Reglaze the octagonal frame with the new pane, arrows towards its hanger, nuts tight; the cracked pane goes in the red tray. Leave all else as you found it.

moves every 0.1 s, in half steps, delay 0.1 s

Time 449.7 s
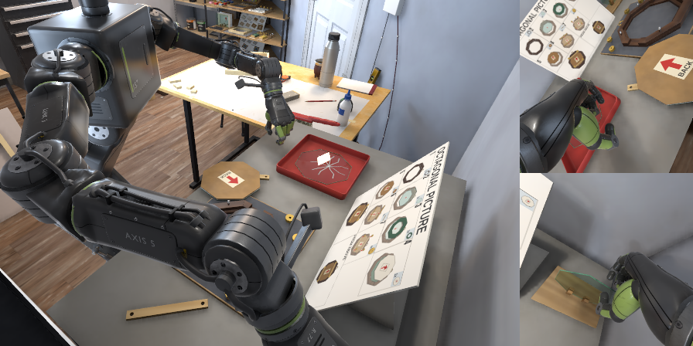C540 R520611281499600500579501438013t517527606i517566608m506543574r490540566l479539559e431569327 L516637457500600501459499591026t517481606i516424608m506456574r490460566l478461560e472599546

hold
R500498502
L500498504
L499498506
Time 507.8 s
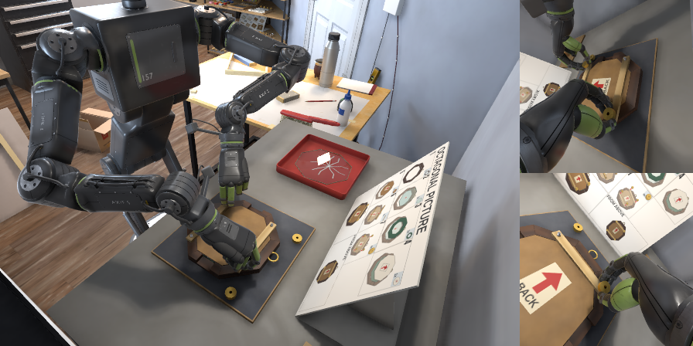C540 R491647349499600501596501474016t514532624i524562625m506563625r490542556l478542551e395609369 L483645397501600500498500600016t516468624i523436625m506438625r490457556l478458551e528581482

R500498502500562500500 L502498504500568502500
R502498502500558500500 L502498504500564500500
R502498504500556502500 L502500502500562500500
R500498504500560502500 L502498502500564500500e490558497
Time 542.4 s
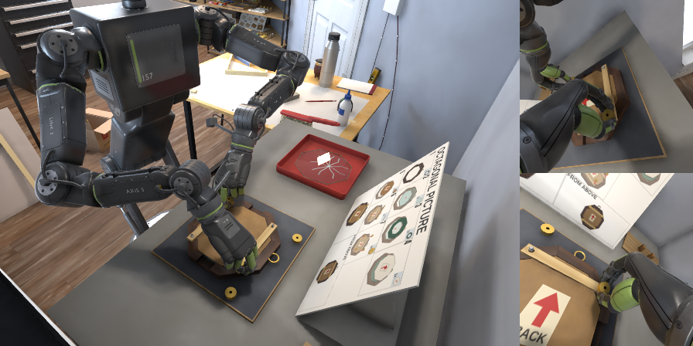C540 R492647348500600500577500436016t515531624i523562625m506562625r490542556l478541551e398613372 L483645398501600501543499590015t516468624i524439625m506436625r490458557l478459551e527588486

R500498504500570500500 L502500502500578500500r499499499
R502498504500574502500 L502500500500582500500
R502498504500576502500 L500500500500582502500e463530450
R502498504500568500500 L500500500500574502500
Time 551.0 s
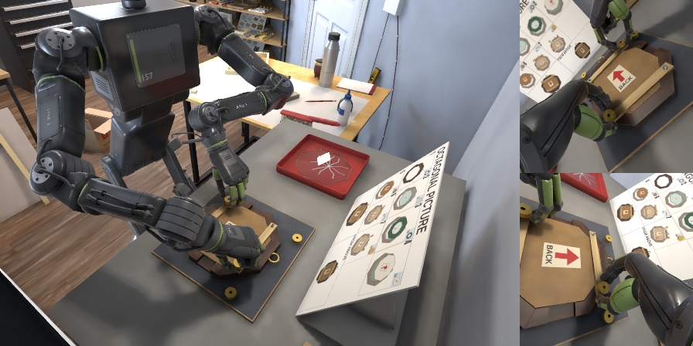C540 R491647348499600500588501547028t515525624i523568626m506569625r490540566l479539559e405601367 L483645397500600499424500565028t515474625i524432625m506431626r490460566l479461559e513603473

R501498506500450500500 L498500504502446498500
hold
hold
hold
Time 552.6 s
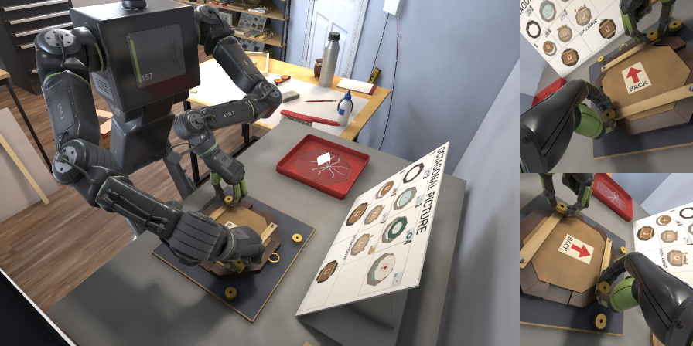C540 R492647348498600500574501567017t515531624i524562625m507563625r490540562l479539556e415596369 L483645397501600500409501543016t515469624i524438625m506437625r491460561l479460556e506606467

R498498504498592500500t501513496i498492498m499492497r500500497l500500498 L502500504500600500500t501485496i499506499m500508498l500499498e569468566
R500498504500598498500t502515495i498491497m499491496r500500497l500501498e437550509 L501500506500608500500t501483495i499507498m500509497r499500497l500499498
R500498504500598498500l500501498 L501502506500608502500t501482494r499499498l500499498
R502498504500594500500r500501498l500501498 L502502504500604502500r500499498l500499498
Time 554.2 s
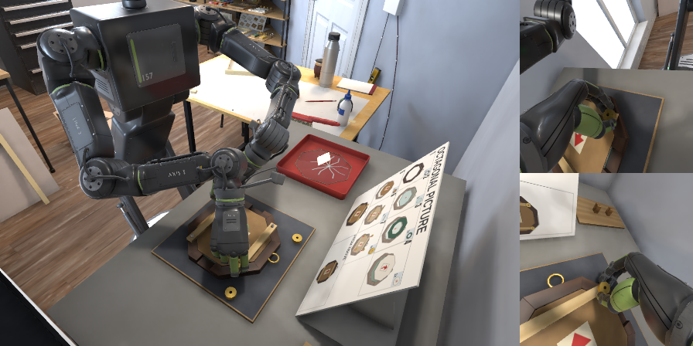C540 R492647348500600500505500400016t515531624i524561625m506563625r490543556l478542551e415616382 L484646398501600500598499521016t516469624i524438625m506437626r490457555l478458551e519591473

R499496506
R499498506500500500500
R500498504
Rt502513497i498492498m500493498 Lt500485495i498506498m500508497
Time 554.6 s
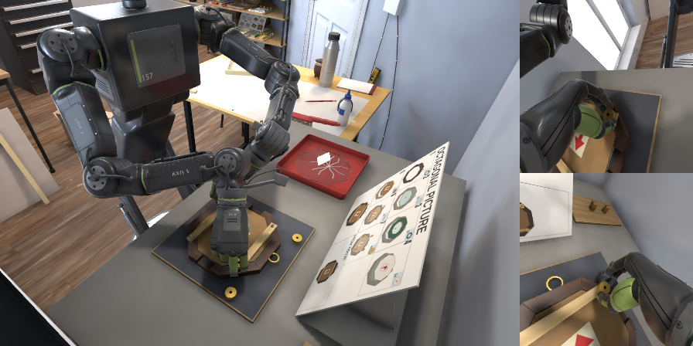C540 R492647348500600500502500400016t516531624i524562626m506563625r490543556l478542551e417616383 L484646398500600500598500518016t516469624i524438625m506437626r490457555l478458551e518591472

R500496504t501505499i499497499m500497499 Lt500494498i499503499m500503499
Rt500499500i500501500m500501500 Lt500501500i500499500m500499500
R500496504500492500500t500497500i500502500m500502500 L498500502500492500500t500502500i501497500m500497500
R498496502500482500500t500496500i500504500m500503500 L500500502500482500500t500504500i501495500m500495500
R498496502500458500500 L500498502500454500500t500504500i500494500m500495500r500502504l500502503
R498496502500432502500t500499500 L500494502500424498500i500497500m500497500l500501503
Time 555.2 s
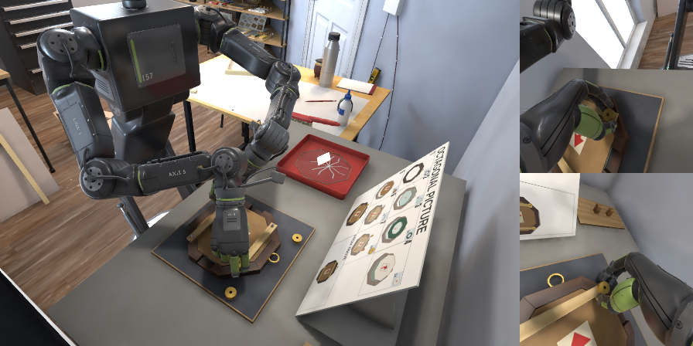C540 R492647349500600500512500401023t515528624i524565626m506566626r490543556l478542551e415616382 L484646397500600501596499528024t516473625i524434625m506433626r490457556l478458551e519592473

R496494502500418500500t500499500i500502500m500501500r500498504l500499504 L500494504500410500500t500501500r500502507l501503504
R496494502500420500500r500499504l500499503 L498494504498414500500r500500504l501501505
R496496500500426500500t500498501m501501500r500498507l501498506 L496496502498418500500t499500500r500500504l500500503
R498498500500428498500l500500503 L496496502500420502500r500500502l500500503e506508521
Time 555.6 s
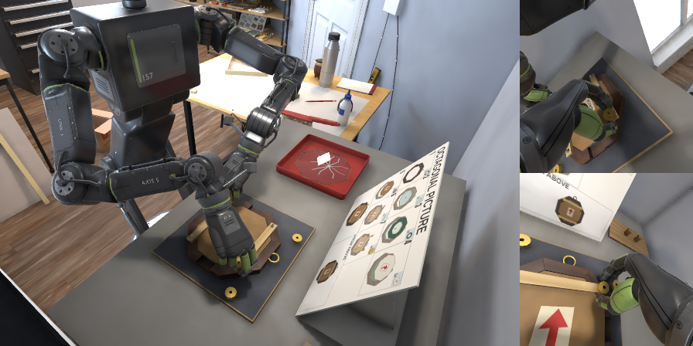C540 R492646349499600500564501423026t515527624i524568626m506567626r490542559l478540554e403616376 L484645397502600501561499579028t516475625i524432625m506431626r490459562l479461556e526591484

R498498500502428498500r500500503l500500503 L498498502500420502500r500500502l500501502
R498498500502426500500r500500502l500500502 L500498502500418500500r500500502l501501502
R500496500500422500500r500500502 L500498502500412500500
R500496502500412498500e505462476 L500498502500402500500r500501501
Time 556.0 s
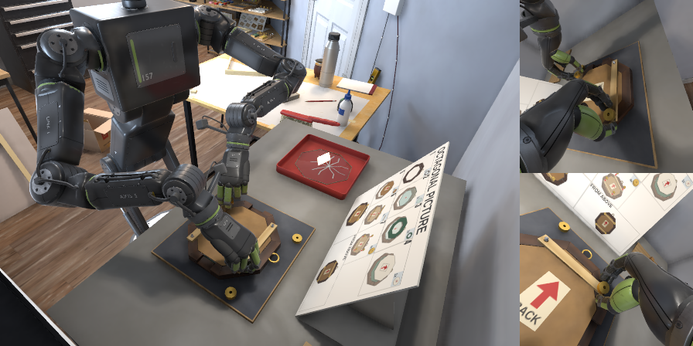C540 R492647349498600500594502467028t515525625i524568626m507568626r490541564l478540558e396612371 L484645397500600501506499600028t515475625i524432625m506431626r490459565l479461559e526594487

R498498500500406498500r500500502l501500501 L500498500500396498500
R498496498500406500500 L498498500500394498500
R500498502502406500500 L498498500500396498500
R500498502502412500500l500499501 L500500500500402498500e433528432
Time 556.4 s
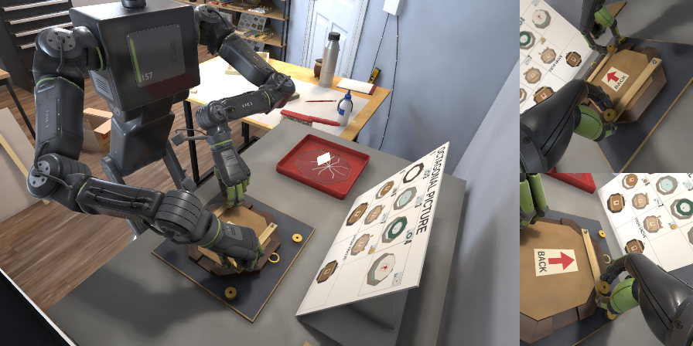C540 R491647348498600500594502534028t515525625i524568626m507568626r490541566l479540559e401604367 L483645397500600500436500576028t515475625i524432625m506431626r490460566l479461559e517603479

R500500502500418500500 L500502502500410498500
R500498504498438500500 L498500504502432498500
R499496506500470500500 L497500506502466500500
R498498504
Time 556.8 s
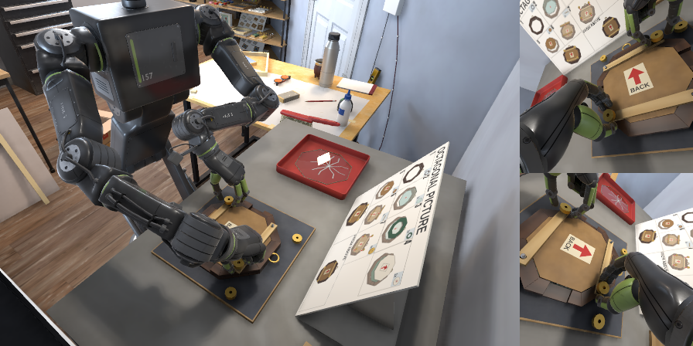C540 R492647348499600500565501576028t515525625i524568626m507568626r490541566l479539560e417595369 L483645397500600499405501530028t515475625i524432625m506431626r490460566l479461559e504609467

R498498502498500500500
hold
hold
R500498504t500507500i500494500m500494500 Lt500494500i499504501m500506500
L500498502
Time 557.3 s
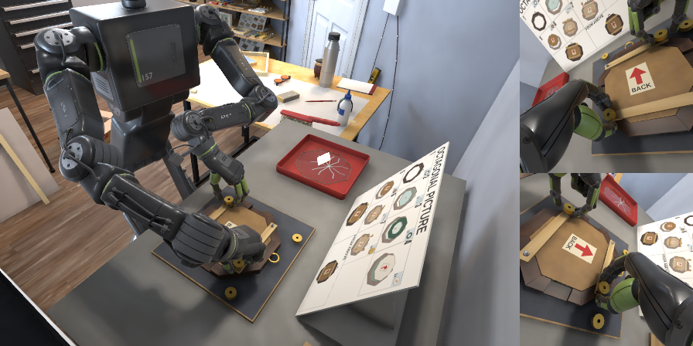C540 R491647348499600500564501576028t515525625i524568626m507568626r490541566l479539560e419594370 L483645397500600500404500529028t515475625i524432625m506431626r490460566l479461559e503609467

Rt500507500i500493500m500494500 Lt500494500i500505500m500506500
Rt500501499i500493499m500499499 Lt500495499i500507499m500501499
Rt501512496i499494498m499494497r500500499l500501499 Lt500500499i500507500
Rt502523492i498491496m499490495r500500497l501500497 Lt500498500i500501500m500503499
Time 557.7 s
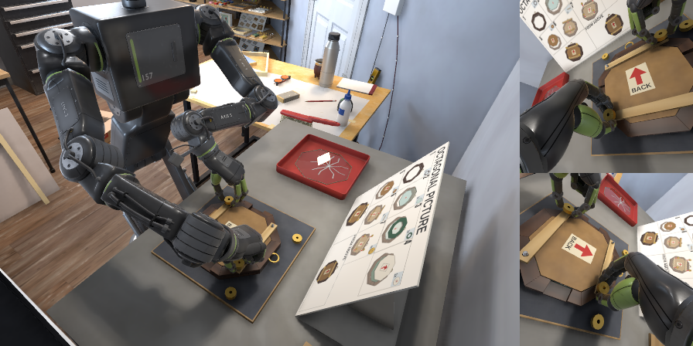C540 R492647348499600500564501576019t515529625i524562626m507564626r490541566l479539560e419595370 L483645397500600500404500529019t515470625i524437626m506435626r490460566l479461559e502609467

Rt502524492i498491496m499489496 Lt501487497i499505498m500508498r500500499l500500499
Rt502521493m500490496r500500497l501500497 Lt502478493i498508496m499512496r500500497l500500497
R500496504500514500500r500500497l501500497 L500498504500516500500i498509496l501500497
R500498504500540500500i498490497r500500497 L500500504500544500500t502479493i498510497m499513495r500500497
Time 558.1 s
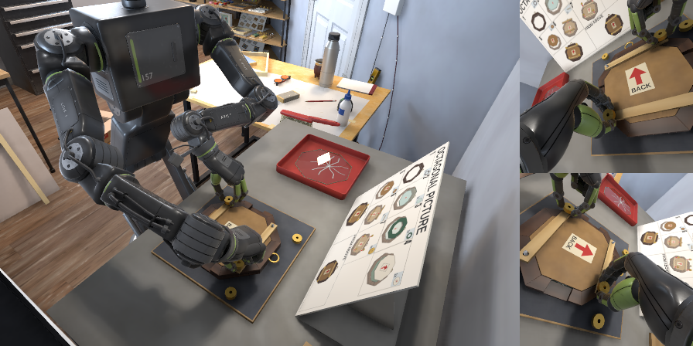C540 R492647348499600500565501576015t515532624i524562625m506563625r490541563l479539557e419595370 L483645397500600500404500529016t515468625i524439625m506436626r490460565l479461558e502609467

R498498504500566500500t502521493r500500497l500500498 L502500504500572500500t502479493i498510497r500500497l501499498e558478542
R497498506500584500500t502522492r500500497l500500498 L502500504500592500500t501477492i498511497m500513495l500500498
R500498504500594500500t503525490i497487496m499487495l500501498 L501500506500602500500t501473489i498513495m500514494r500500497l500500498
R500498504500596498500t505528489i497486495m499486494r500501497l500501498 L501500506500606500500t501471488m500514494r500500497l500500498e561460565
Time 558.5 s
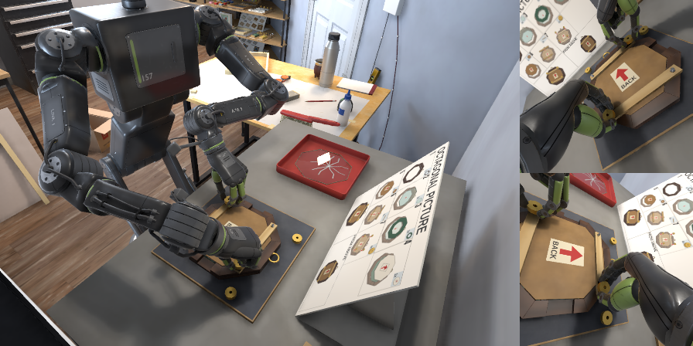C540 R491647348498600500591502542015t514532624i525561625m506563625r490540560l479539554e405603368 L483646397501600500429500570015t516468625i524439625m506437626r490460561l479461555e513605475

R500498504500596498500e461532510 L502500504500604500500l500499498
R500498504500590500500l500501499 L502500504500598502500r500499498l500499498e542448539
R502498502500584500500r499501499 L502500504500592502500m499515493
R502498502500578500500 L502500504500586502500
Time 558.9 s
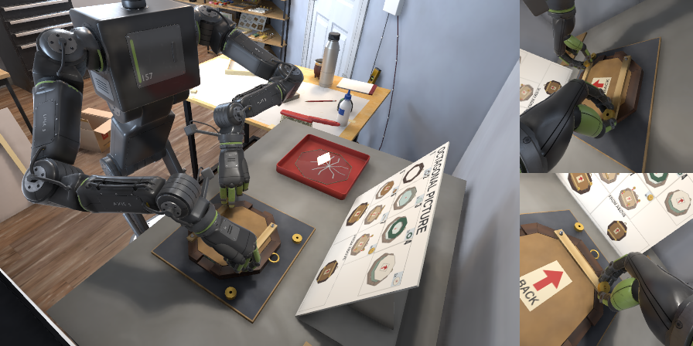C540 R491647348499600500597501475014t514533624i525561625m505563625r491541557l479540552e395610369 L483646397501600501496499600014t516468624i524440625m506437626r490460558l479460552e524596486

R502498504500574500500 L502500504500580502500t500472488r499499499l500499499
R500498502500572500500r500501499l500501499 L502500502500578502500
R500498502500572500500 L502500502500580500500
R502498502500576502500 L502500502500584500500r500499499l500499500
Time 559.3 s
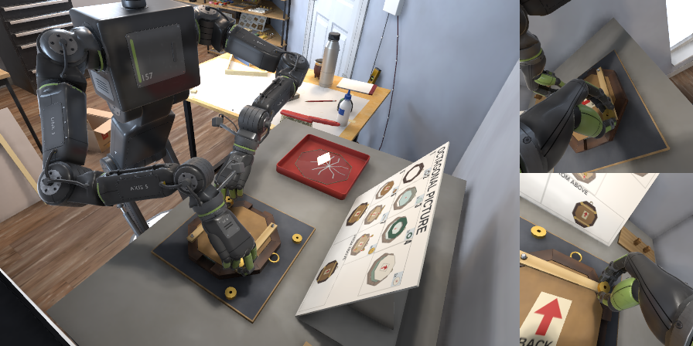C540 R492647349500600500569500428014t514532624i525561625m505562625r490542556l478541551e400614374 L483646398501600501554499584014t516468624i524440625m506437626r490459557l478459551e527589485

R502498502500580502500 L502500500500586502500
R500498502500574502500 L500500502500580502500
R500498502500560502500 L498500502500568500500
R500498504500542502500 L498500502502546500500
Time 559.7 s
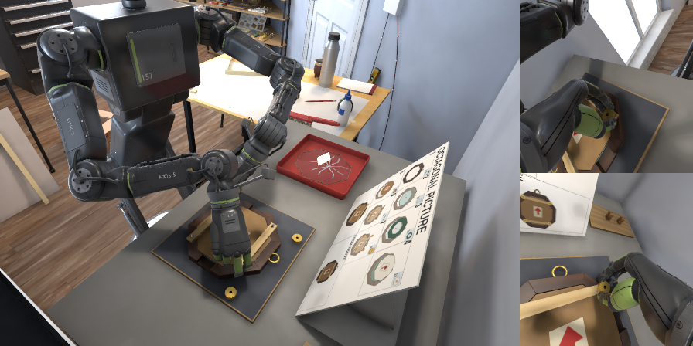C540 R492647349500600500521500402014t514532624i525561625m505562625r490543556l478542550e412616380 L484646398500600500593500538014t516467624i524439625m506437626r490458556l478458551e522591477

Rt506527488r500501500 L498500502502522500500t499472489m500515494r500499499
hold
R500498502500500500500
Rt505527489i496485494
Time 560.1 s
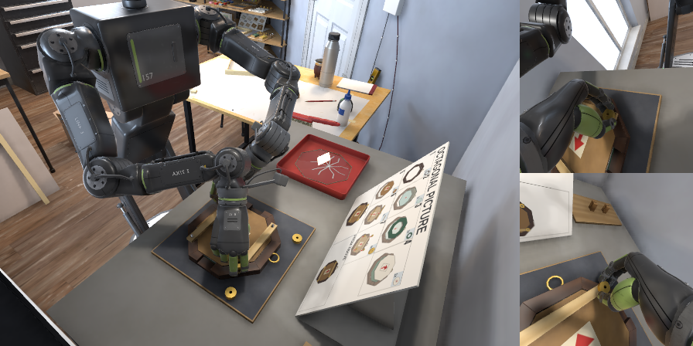C540 R492647349499600500502500400014t514533624i525561625m505562625r490543556l478542550e417616383 L484646398500600500598500518014t516468624i524440625m506437626r490457556l478458551e518591472

L498500502
R500496502t503514496i498492498m501493498 Lt499485495i499506498m500508497
Rt500501500i501500500m500499500 Lt501500500i500499500m500501500
R498496502500494500500t500498500i501502500m500502500 L498498502500494500500t500502500i500498500m500498500
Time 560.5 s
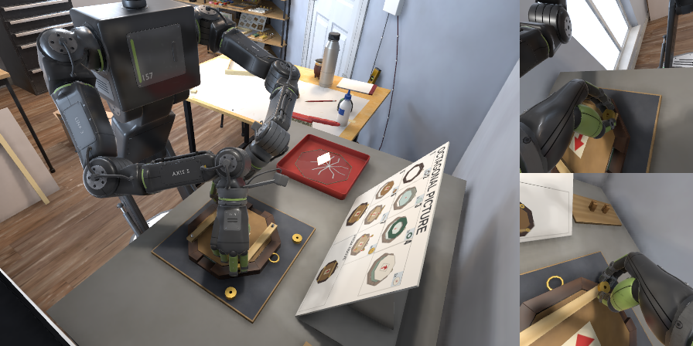C540 R492647349499600500502500400015t515532624i524562626m505563625r490543556l478542550e417616383 L484646398500600500598500518015t515468624i524440625m506437626r490457556l478458551e518591471

R498496502500486500500t500497500i501504500m499504500 L500498502500486500500t500503500i500496500m500496500
R498496502500462500500t500495499i500506499m500506499r500499502l500499501 L500498502500464500500t499506499i500493500m500493499r500501502l500501501
R498494502500428500500t500495500i499505500m501506500r500500504l501498505e442496464 L498496502500434498500i500493500r500503503l501502505
R496494502500406500500i499503500m501502500r500499504l500499504 L500494504500416498500t499503500i500496500m500498500r500502506l500501503
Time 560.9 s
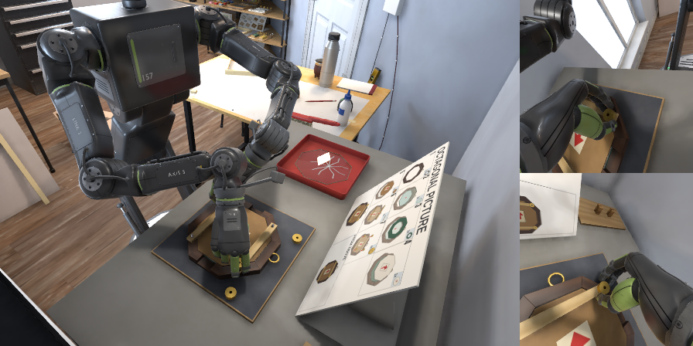C540 R492647349499600500515500401023t515528624i525566625m505567625r490543556l478542551e414616381 L484646397500600500595500530023t516472625i524435625m506433626r490457556l478458551e520591474

R496494502500404500500t500499500r500497504l501498504 L498494504500414500500m500501500r500501504l501501505
R498496502500408500500r500497504l500499504 L498496502500418502500t500499500l501501504e518500538
R498498500502410500500r500499504l500499504 L498498502500420500500t500499500r500500502
R498498500502410500500r500501503 L500500502500420500500r500500502l500501502
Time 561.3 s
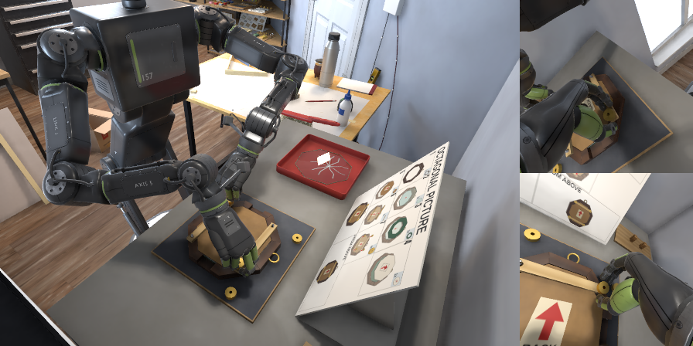C540 R492646349499600500574501433028t515525624i524569625m506569625r490540562l479539556e400613373 L484645397501600501561499579029t515476624i524431625m506431625r490459561l479460557e526590485

R498496500500408498500r500500502 L498498502498418500500r500500502l500500502
R498498502500406498500r500500502l501500501e504462478 L498498502500416500500r500500502
R500496500502404498500 L498496502498414500500r500500502
R500496500502406498500 L500496500498414500500r500500502
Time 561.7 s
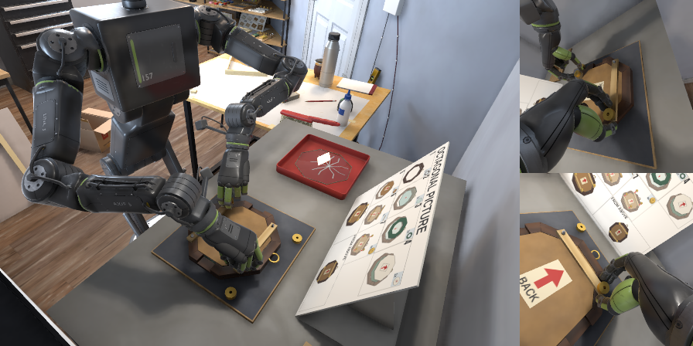C540 R491647349498600499600502495028t515526624i524569625m506569625r490540565l478539559e396607368 L483645397501600501505499600029t515475624i524431625m506431625r490460564l478461560e526593486

R500498502500408498500 L502500500500416500500
R500498502500414500500 L500502502500424498500
R500500502500420500500 L500502502500428498500
R500500504500444500500 L500502504502450498500
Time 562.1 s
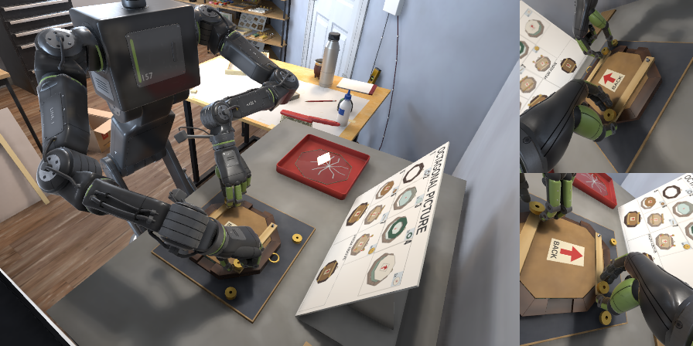C540 R491647348499600500582501558028t515526624i524569625m506569625r490540566l479539559e409599368 L484645397500600499447501585029t515475624i524431625m506431625r490460566l479461560e518601479

R500498504498474500500 L500500504502478500500
hold
R498496504
hold
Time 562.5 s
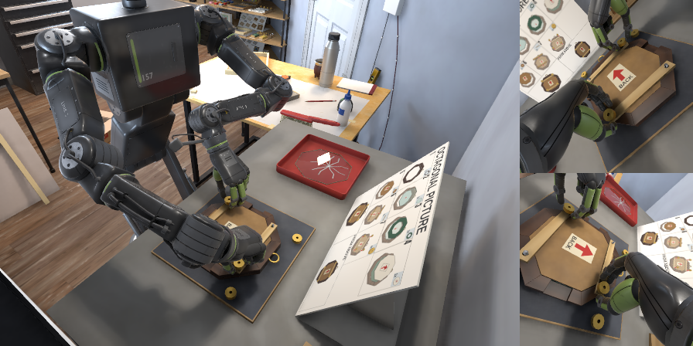C540 R492647348499600500564501577028t515526624i524569625m506569625r490540566l479539559e419594370 L484646397500600500430500571029t515475624i524431625m506431625r490460566l479461560e514604475

Rt500501501i500497500m501498500 Lt500498500i499501500m500502500
Rt500503501i500494500m501495500 Lt500495500i499504500m500505500
Rt500504500
Rt500506500i500494500m500495500 Lt500496500i500504500m500505500
